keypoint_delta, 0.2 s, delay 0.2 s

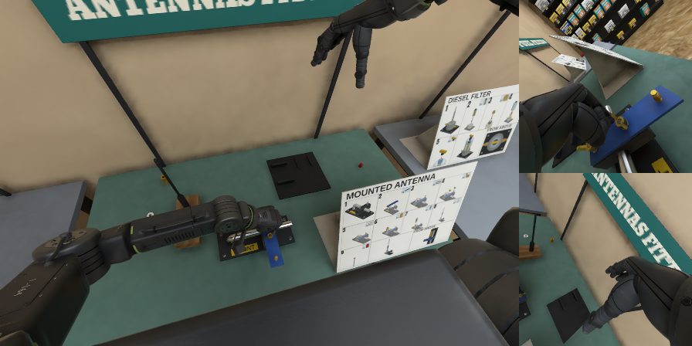R 141 191 361, -1 100 0, -63 0 78, 81, tips 13 -10 103, 18 89 104, 3 90 105, -11 90 102, -24 88 86. L 41 606 211, 15 99 4, -96 15 -24, 0, tips 18 -37 67, 15 -35 103, 5 -37 63, -8 -34 55, -19 -33 50. Base. Head -14 55. Camera 709, 0 82 57, 100 0 0

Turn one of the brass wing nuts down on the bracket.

R501500499499500501499499501t500500500 L495501469502500499502500499t499501500i498494502m500500500r500500500l501501500 B500500500
